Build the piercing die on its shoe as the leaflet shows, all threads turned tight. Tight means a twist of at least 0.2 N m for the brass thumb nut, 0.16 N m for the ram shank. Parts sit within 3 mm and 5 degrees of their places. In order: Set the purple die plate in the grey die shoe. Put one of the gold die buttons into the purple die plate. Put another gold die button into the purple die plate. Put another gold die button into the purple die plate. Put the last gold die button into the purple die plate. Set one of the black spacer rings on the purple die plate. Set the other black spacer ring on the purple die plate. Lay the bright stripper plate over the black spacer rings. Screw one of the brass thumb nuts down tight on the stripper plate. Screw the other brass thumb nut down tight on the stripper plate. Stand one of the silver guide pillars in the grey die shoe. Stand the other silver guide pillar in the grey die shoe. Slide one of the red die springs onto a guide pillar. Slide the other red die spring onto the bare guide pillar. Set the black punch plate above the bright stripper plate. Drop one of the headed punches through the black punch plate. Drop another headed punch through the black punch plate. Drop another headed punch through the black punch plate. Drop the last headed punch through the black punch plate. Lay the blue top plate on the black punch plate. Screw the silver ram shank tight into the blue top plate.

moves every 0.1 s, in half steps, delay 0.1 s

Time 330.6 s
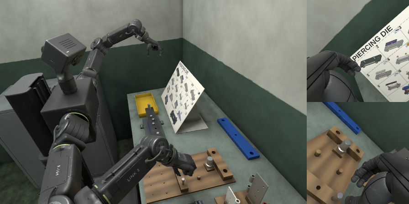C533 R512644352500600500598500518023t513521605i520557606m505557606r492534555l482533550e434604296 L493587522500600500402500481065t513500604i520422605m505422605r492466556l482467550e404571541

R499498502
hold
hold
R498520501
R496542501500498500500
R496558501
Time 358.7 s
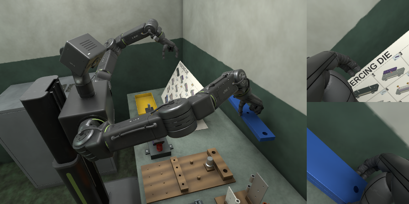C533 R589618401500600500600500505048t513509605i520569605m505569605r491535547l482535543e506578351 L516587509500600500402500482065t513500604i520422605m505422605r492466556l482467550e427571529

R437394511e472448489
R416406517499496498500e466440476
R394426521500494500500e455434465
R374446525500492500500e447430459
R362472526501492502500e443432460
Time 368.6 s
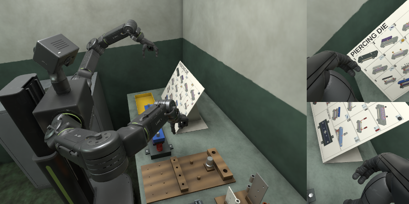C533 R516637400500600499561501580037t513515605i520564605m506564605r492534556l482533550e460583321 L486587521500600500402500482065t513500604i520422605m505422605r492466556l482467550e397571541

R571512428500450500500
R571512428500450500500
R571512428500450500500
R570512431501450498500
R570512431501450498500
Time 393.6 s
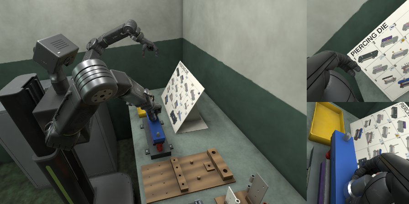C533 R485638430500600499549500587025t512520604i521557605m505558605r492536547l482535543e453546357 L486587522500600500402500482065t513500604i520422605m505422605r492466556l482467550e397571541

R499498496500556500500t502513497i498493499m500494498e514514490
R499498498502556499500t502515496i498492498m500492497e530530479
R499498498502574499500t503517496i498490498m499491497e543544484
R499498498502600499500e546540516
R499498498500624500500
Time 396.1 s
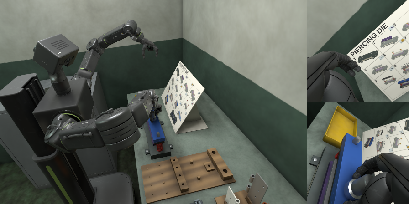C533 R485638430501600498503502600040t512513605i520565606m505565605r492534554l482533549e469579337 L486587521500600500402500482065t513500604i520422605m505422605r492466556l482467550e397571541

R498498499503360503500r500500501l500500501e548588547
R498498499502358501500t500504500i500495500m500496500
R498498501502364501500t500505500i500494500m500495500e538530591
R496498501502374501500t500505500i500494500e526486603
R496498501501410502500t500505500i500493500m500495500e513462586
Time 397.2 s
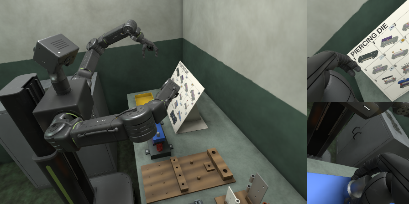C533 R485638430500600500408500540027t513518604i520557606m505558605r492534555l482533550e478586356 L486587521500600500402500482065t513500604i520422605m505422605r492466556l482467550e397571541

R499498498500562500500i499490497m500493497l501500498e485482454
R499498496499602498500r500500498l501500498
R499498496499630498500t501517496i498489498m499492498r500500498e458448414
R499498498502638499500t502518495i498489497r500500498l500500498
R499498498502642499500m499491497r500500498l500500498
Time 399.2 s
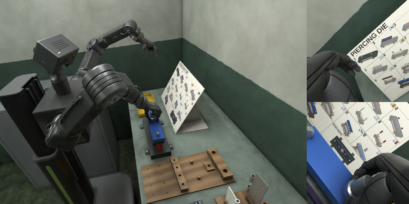C533 R485638430499600500597501524025t513519604i520557605m505557605r491536547l482535543e460552363 L486587521500600500402500482065t513500604i520422605m505422605r492466556l482467550e397571541

R498500499499642498500e491494625
R497500497499642498500e476490629
R498498499500626500500t502514497i499492498m500495498
R498498499500552500500t501505499i500497499m500498499e481494551
R498498499500466500500t500499500i500501500m500501500
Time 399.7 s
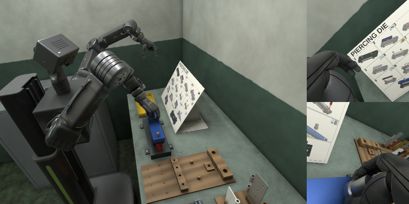C533 R485638430500600500574500433025t512519604i520557606m505558605r491536547l482535543e457551385 L486587522500600500402500482065t513500604i520422605m505422605r492466556l482467550e397571541

R497498497500396500500t501498500i500501500
R497498497500368500500t500498500i500502500m500501500e528512384
R498498499500360500500t499498500i500502500m500502500
R498500499502358499500t500495500i500507500m500506500r500499501l500500501
R498500499502358499500t500497500r500499504l500499503
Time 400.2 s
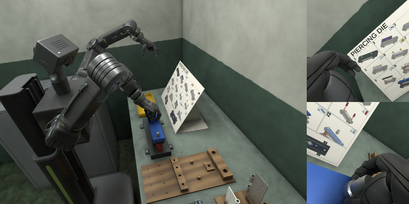C533 R485638430500600499600500498031t513516604i520560606m505560605r491536547l482535543e461552365 L486587521500600500402500482065t513500604i520422605m505422605r492466556l482467550e397571541

R495500497502358499500r500499503
R497500497502366499500r500499506l501499504e515562382
R499498496502372499500i499500500l501499503
R501498498502380499500l501499503e521572426
R502496501504382499500r500500502e538612434
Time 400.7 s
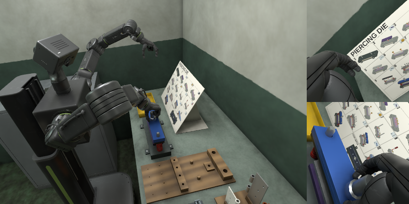C533 R485639430500600498558502581039t513513604i520566606m505565605r491534554l482533548e464563342 L486587521500600500402500482065t513500604i520422605m505422605r492466556l482467550e397571541

R502498499504380501500l500500501
R501498498502374501500
R501498496503366503500
R498498499503360503500
R496498499503358503500t500504500i500495500m500497500e547562578
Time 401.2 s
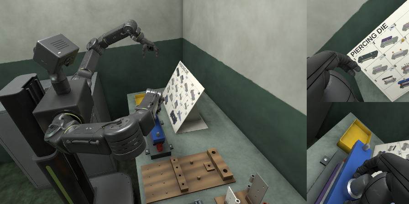C533 R486638430501600498474502597039t513513604i520565606m505565605r491534555l482533550e474588339 L486587521500600500402500482065t513500604i520422605m505422605r492466556l482467550e397571541

R496498501502364501500t500505500m500496500e538530593
R496498501502374501500t500505500i500494499m500496500e524478603
R496498501502410499500t500504500i500494500m500496501e513462584
R498498499500450500500t500504500i500495500m500496500
R499498498t500499500i500501500m500495500
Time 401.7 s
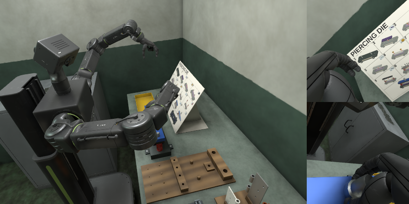C533 R485638430500600500412499547030t513518605i520559605m505560605r491534555l482533550e478588354 L486587521500600500402500482065t513500604i520422605m505422605r492466556l482467550e397571541

Rm500495500
Rt499503499i500497499m500499499
Rt500510498i500493499m500496498r500500499l500500499
R499500498499520498500r500500497l501500498e494490487
R499500498499562498500t500511498i499493499m500495498
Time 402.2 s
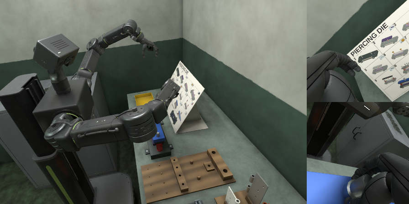C533 R485638430500600500409500542026t513519604i520558605m505558605r491534554l482533549e478586356 L486587522500600500402500482065t513500604i520422605m505422605r492466556l482467550e397571541

R499500496500604500500t501512497i499493498m500494498l501501498e473470425
R499500496500630500500t501513497i499492498r500500498l501500498
R499500496502640499500t502514497i499491498m500493498r500500498l500500498e450434423
R499500496502642499500t503516496i498490498m500492498r500500498l500500498
R498498499504630499500t503517495r500500498l500500498e438394480
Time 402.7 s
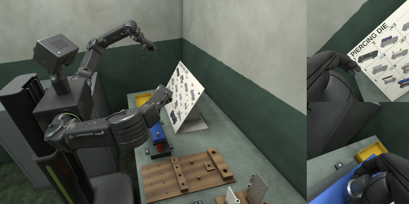C533 R485638430501600498471502596025t512520604i521557605m505557605r492534551l482533546e470576342 L486587521500600500402500482065t513500604i520422605m505422605r492466556l482467550e397571541

R498498499504608501500r500500498
R496500499502586501500i498489497m500492497r500501498l500501498
R498500499502574499500t503518495r500501498
R497500497500568500500e425380604
R497498497499564498500e437414588
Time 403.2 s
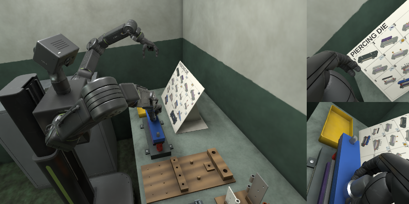C533 R485638430500600500536500593025t512519604i520557605m505557605r492534548l482534543e457551352 L486587521500600500402500482065t513500604i520422605m505422605r492466556l482467550e397571541

R497500497498558501500e469462546
R497500497500554500500t505518496m500493498r500501499l500501499e502500506
R499500498500554500500e523522485
R499498498501558498500e536536480
R498500499499582498500e548548493
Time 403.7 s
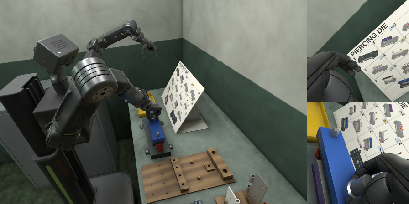C533 R485638430499600500570501572025t512520604i520557605m505557605r492535547l482535542e455548355 L486587521500600500402500482065t513500604i520422605m505422605r492466556l482467550e397571541

R498500499499610498500e544536531
R498500499500630500500
R498500501499638498500
R498500501499642498500
R496500501498642499500e492496629
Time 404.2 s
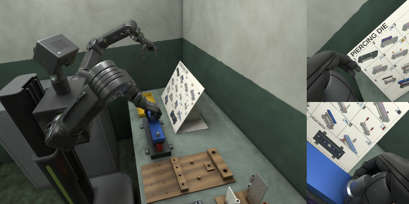C533 R485638430500600501600500494025t513519604i520557605m505557605r492535547l482535542e460552368 L486587521500600500402500482065t513500604i520422605m505422605r492466556l482467550e397571541

R498500499498642501500e476492629
R496500501498626501500t504514496i499493498m500495498r500501500
R498500501500552500500t501505499i500498499m500498499r500501500e482494555
R498500501500466500500t500499500i500501500m500501500r500499500
R498500499500398500500t500498500i500501500m500501500r500499500
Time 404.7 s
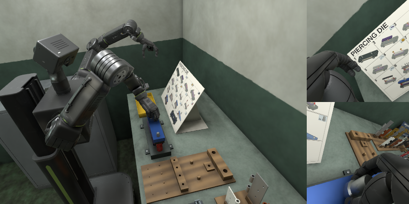C533 R486639430500600501578500437027t512518604i520558605m505558605r492536547l482535542e457550384 L486587522500600500402500482065t513500604i520422605m505422605r492466556l482467550e397571541

R495498497498368501500t501498500i500502500m500502500e530514384
R495498497500360500500t500498500i500503500m500502500
R497498497500358500500t500495500i500507500m500506500r500500501l500500501
R499498498502360499500t500497500m500506500r500499503l500499503
R498498499502360499500i500504500l500498505
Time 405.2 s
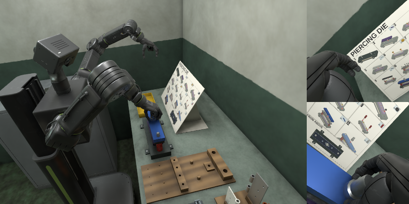C533 R485639430499600499596501529038t513513604i520564605m505564605r492535548l482535543e462554359 L486587521500600500402500482065t513500604i520422605m505422605r492466556l482467550e397571541

R497498497502366499500m500502500r500499506l500499503e514562384
R497500497502374499500
R501498498502380499500l501499502e522578423
R502498499504382499500r500500502l500500501e538614434
R504496499504380499500l500500501
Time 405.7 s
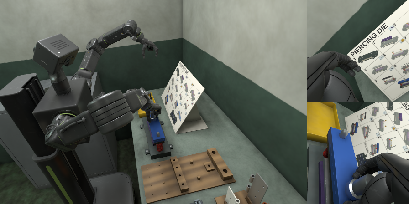C533 R485639430500600498536502593040t513513604i520565605m505565605r492534554l482533548e466568339 L486587521500600500402500482065t513500604i520422605m505422605r492466556l482467550e397571541

R501500498502374501500l500500501
R501500496502366501500l501500502
R498498499503360503500e547586549
R496498499503358503500t500504500i500496500m500496500r500500501e544558577
R496498501503360503500t500505500i500495500m500495500l500500501e540528599
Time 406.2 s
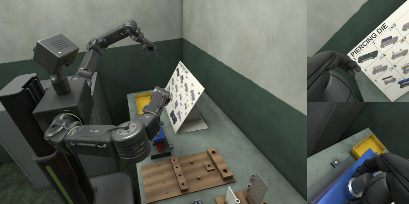C533 R486639429501600499446501584039t513514604i520565605m505565605r492534555l482533549e475590342 L486587521500600500402500482065t513500604i520422605m505422605r492466556l482467550e397571541

R496498501501372502500t500505500i500495500m500495500e525480605
R496498501500410500500t500504500i500495500m500495500e513464584
Rt500504500i500495500m500495500
R498498499500484500500t500504500i500495500m501500500
R499498496t500502500i500499500m500499500
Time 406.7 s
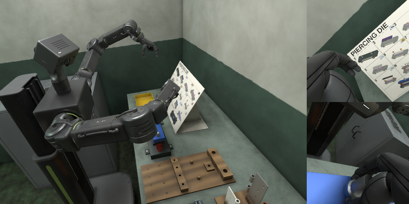C533 R485639430500600500408500540028t513518605i520558606m505559606r492534556l482533550e478586356 L486587522500600500402500482065t513500604i520422605m505422605r492466556l482467550e397571541

Rt500509498i499496499m500496499r500500499l500500499
Rt501515496i499493498m500492497r500500497l500500498
R499498498499528498500t501517496i499491498m500491497
R499498498499572498500t501516496i499490498m500491497l501500498e483482447
R499498496499612498500t501515496i499491498r500500498l501500498
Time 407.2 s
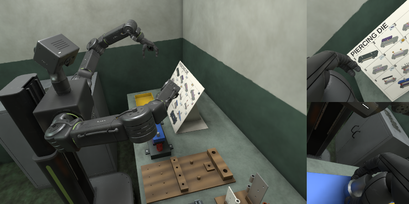C533 R485639430500600500414500552025t513520604i521558606m505558605r492534553l482533548e478586353 L486587522500600500402500482065t513500604i520422605m505422605r492466556l482467550e397571541

R499498496500632500500r500500498e458448414
R499498496502640499500i498492498r500500498l500500498
R499498498502642499500t502514497r500500498l500500498
R499498498504628499500
R498498499504604501500r499500498l500500498
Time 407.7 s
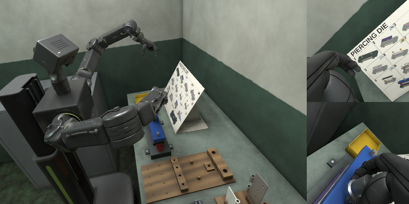C533 R485639430500600498493502600026t513520605i520558606m506558605r492533550l482533545e468570341 L486587521500600500402500482065t513500604i520422605m505422605r492466556l482467550e397571541

R498498499504584501500m499492498r499501498
R499498498502572499500l500501499e425370596
R499498496500568500500m500493498l500501499e428390599
R498498494498562501500e445426578
R497500497500558500500r500501499l500501499e478472533
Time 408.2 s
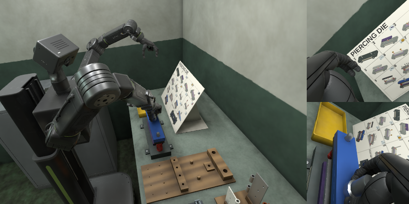C533 R485639430500600500542500591026t513519605i520557606m505558605r491534548l482534544e456550353 L486587522500600500402500482065t513500604i520422605m505422605r492466556l482467550e397571541

R499500496500554500500e510508497
R499500496502554499500e527528478
R499498498502562499500e538540479
R499500498500588500500e549548497
R499500498500614500500
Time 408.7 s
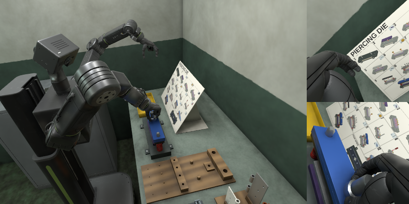C533 R485639430500600500579501562026t513520605i520558606m505558606r492535547l482535543e458551355 L486587521500600500402500482065t513500604i520422605m505422605r492466556l482467550e397571541

R499498498500634500500
R499498498499640498500
R498500499499642498500e492488629
R497500497499642498500e484490629
R497500497499642498500e473492626
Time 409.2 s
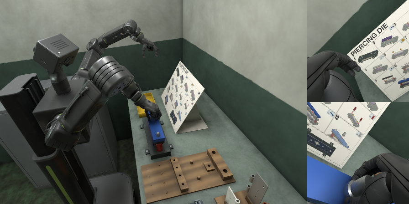C533 R485639430500600500595500470026t513519605i520557606m506558605r492535547l482535543e459551375 L486587522500600500402500482065t513500604i520422605m505422605r492466556l482467550e397571541

R498498499500614500500t501510498i499495499m500495499r500501500
R498498499500532500500t500502500i500499500m500499500r500501500
R497500497500444500500t500499500i500501500m500501500r500499500
R497500497500382500500t501498500i500501500m500501500r500499500e518498408
R497500497500358500500t499507499i500496499m500497499r500498508l501498507e536520370
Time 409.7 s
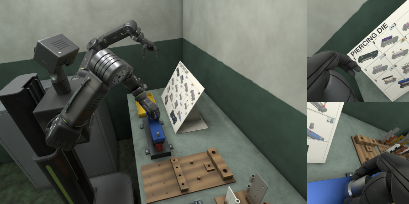C533 R486639430500600500590500456029t514517605i520559606m505559606r492535548l482535543e457550380 L486587521500600500402500482065t513500604i520422605m505422605r492466556l482467550e397571541

R498498499500352500500t499513498i499493499m500495499r500499506l501498506
R498498499502364499500t500517496i499491498m500492497r500500503l500499503
R498498499502406499500t500517496i499491498r500500498l500500498
R497498497501450498500
Rm499493498r500500498l501501498
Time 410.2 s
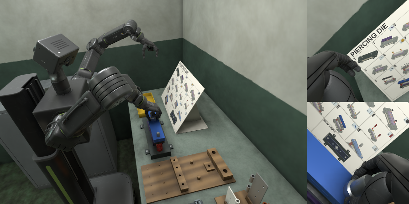C533 R485639430500600500594500535026t514519605i521557606m506557605r492534551l482533546e463555357 L486587521500600500402500482065t513500604i520422605m505422605r492466556l482467550e397571541

Rr500500498l501501498
R498498499
Rt501516496r500500498l500500498
R498500499501534502500e497490534
R498500499501580502500
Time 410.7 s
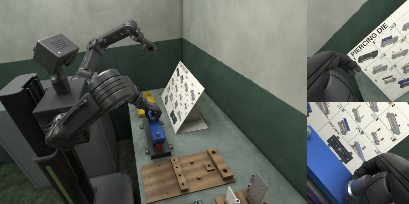C533 R485639430500600500594500534025t513520605i521557606m505557606r492534549l482534544e462555357 L486587521500600500402500482065t513500604i520422605m505422605r492466556l482467550e397571541

R498500499500620500500t501515496r500501499l500501499e492480614
R498500499499640498500t501512497i498493498m500494498e486482630
R498500499498646499500t502513497i498492498e469478642
R498498499500646500500
R498498499500588500500t501506499i500497499m500497499e471490583
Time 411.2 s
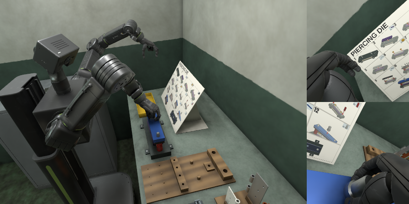C533 R485639430500600500583500444026t512519605i520557606m505557605r492534548l482535543e459551381 L486587522500600500402500482065t513500604i520422605m505422605r492466556l482467550e397571541

R498498499500504500500t501500500i501500500m500501500e475484523
R497494497500428500500t501499500i500501500m500501500e487480462
R497488497500390500500t501499500i500502500m500502500e509492412
R497478497500378500500t499498500i500503500m500502500e533516373
R498466499500376500500t499496500i500504500m500504500e531526357
